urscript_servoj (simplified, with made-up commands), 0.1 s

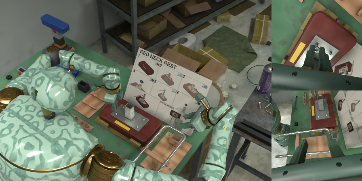R joints 66 63 -41 90 -97 115 -104, 470 -296 261, -7 74 -67, 100 9 -1, 47. L joints 95 25 -97 101 -124 98 158, 458 75 107, 0 -1 -100, 93 36 0, 12. Torso joints 323. Base. Camera -290 -664 1298, 54 44 -72, 61 -79 -2
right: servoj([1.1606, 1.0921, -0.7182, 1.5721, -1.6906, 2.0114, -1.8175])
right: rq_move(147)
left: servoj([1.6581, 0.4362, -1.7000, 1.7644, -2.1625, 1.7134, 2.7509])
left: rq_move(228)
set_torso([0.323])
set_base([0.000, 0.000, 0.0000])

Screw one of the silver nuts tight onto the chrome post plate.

right: servoj([1.1600, 1.0921, -0.7181, 1.5708, -1.6895, 2.0117, -1.8186])
left: servoj([1.6417, 0.4232, -1.6965, 1.7415, -2.1750, 1.7032, 2.7829])
left: rq_move(254)
set_base([0.000, 0.000, -0.0004])
